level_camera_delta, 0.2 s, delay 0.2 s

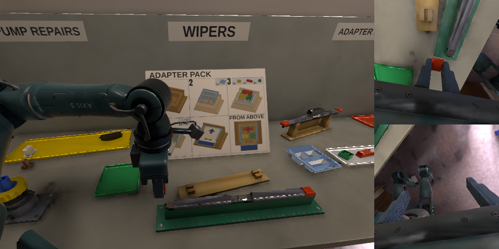R 382 123 19, 0 100 0, 91 0 -41, 110. L -63 304 254, -1 100 0, 11 0 -99, 19. Base. Head 24 29. Camera 383, 0 49 87, 100 0 0

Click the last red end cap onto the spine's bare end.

L515509482500500499490 B500500500
